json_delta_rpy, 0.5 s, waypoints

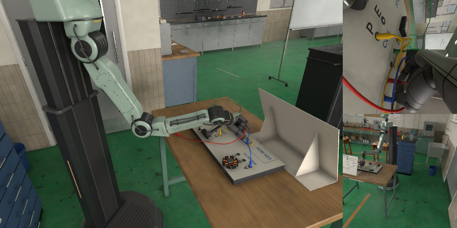R 682 328 63, 70 17 -69, -24 97 0, 0, tips 22 42 129, 24 70 132, 8 53 89, -13 48 80. Base. Camera 758 -650 700, -40 78 -48, 90 43 -5

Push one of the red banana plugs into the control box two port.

{"arm": {"position": {"x": 0.2, "y": -0.1, "z": -0.3}, "thumb": {"thumb_x": 0.0, "thumb_y": 5.6, "thumb_z": 0.0}, "index": {"index_x": -0.4, "index_y": -0.1, "index_z": -1.2}, "middle": {"middle_x": -0.1, "middle_y": 0.2, "middle_z": 0.2}, "ring": {"ring_x": 0.0, "ring_y": 0.2, "ring_z": -0.6}}}
